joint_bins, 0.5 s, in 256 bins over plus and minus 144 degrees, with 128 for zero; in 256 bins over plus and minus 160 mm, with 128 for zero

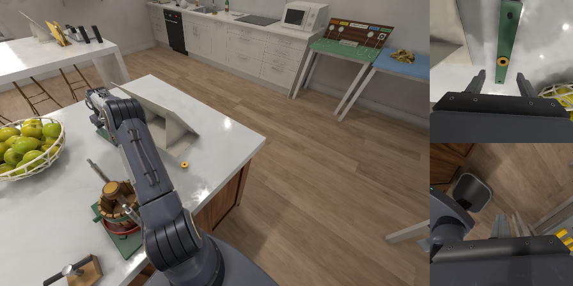R joints 3 4 13 98 -20 83 -32, 383 -240 274, 0 1 -100, 71 -70 -1, 0. L joints 62 42 -29 46 10 54 -164, 196 863 106, -5 39 -92, -100 -9 1, 66. Torso joints 589. Base. Head 39 47. Camera 34 52 682, 53 43 -73, 63 -78 0

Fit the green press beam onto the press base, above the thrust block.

128 128 128 128 128 128 128 0 132 133 130 122 130 128 126 153 128 128 128 128 128 128
